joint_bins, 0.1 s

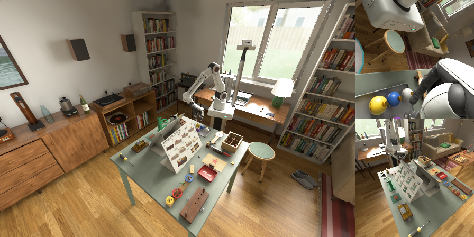R joints 43 18 118 -118 -93 28, 420 -153 124, 35 17 -92, -38 93 3, 3, tips 21 49 177, 23 84 178, 9 62 105, -14 57 94, -30 56 84. Torso joints 581. Base. Camera 1767 191 1064, -76 -34 -56, -40 92 -1

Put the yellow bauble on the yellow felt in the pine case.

132 132 126 128 124 128 5 128 128 128 128 128 128 128 128 128 128 128 128 128 128 128 128 128 128 128
